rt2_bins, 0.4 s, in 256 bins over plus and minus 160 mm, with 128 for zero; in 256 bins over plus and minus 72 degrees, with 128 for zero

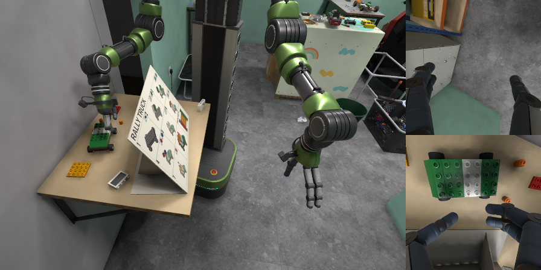R 565 -214 81, -9 -5 -99, -83 -54 10, 43, tips 0 -33 132, 12 27 131, -12 27 131. L 617 500 106, 31 16 -94, -83 -43 -34, 126, tips 0 75 145, 12 -74 147, -12 -74 147. Base. Camera 1073 328 662, -69 -22 -69, -34 94 4

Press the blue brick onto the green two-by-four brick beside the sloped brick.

0 49 144 119 132 121 136 177 128 129 128 128 128 128 128 128 128 128 128 128 128 128 128 0 128 128 128 128 128 128 128 128 128 128 128 128
